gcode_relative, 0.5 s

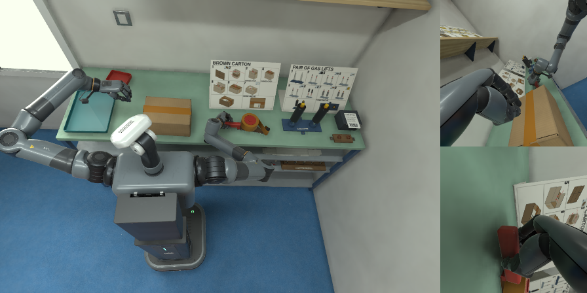R 518 -347 856, 10 -69 -71, 99 14 1, 17, tips 20 26 124, 25 59 125, 6 58 123, -13 46 116. L 485 183 1109, 6 -44 -89, -14 88 -45, 0, tips 16 -40 123, 24 -52 124, 6 -50 124, -13 -51 121. Base. Camera -320 -156 2044, 49 -9 -86, -5 -100 8

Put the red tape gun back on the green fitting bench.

T1 G91 G1 X0.0 Y-0.5 Z0.2 A-0.9 B0.0 C-0.1 S20.0
T1 M100 (thumb) 0.4 -28.5 8.8
T1 M100 (index) 2.1 21.8 8.6
T1 M100 (middle) 0.0 3.4 0.8
T1 M100 (ring) 0.9 -5.4 -4.9
